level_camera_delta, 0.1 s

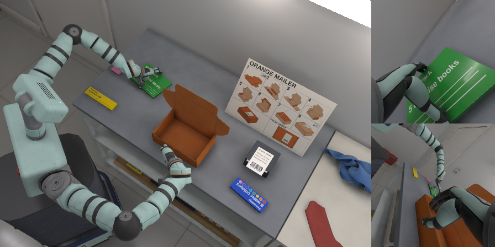R -68 1356 594, -13 94 32, -33 -34 88, 30, tips 13 18 105, 18 61 105, 4 60 106. L -163 1478 1069, 0 100 0, -71 0 -70, 81, tips 12 31 88, 18 -110 89, 3 -109 95. Base. Camera 2300, 1 87 48, 100 -1 0

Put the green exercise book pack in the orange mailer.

R500500500500500500501t500500500i500500500m500500500 L493505466501506500500t500495504i500504502m501511504 B500500500
